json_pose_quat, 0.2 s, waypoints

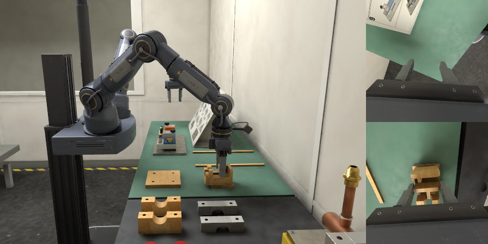R 526 -446 58, 0 1 -100, -1 -100 -1, 57. L 382 386 162, 1 0 -100, -93 -38 0, 60. Base. Camera 358 -1364 449, 4 97 -24, 100 -4 0
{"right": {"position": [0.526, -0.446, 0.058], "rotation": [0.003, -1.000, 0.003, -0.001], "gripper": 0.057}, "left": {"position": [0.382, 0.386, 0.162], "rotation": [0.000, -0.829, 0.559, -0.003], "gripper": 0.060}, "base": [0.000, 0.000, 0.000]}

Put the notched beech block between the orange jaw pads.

{"right": {"position": [0.526, -0.446, 0.088], "rotation": [-0.003, -1.000, 0.003, 0.001], "gripper": 0.046}, "left": {"position": [0.382, 0.387, 0.162], "rotation": [0.001, -0.829, 0.559, -0.003]}, "base": [0.000, -0.001, 0.001]}
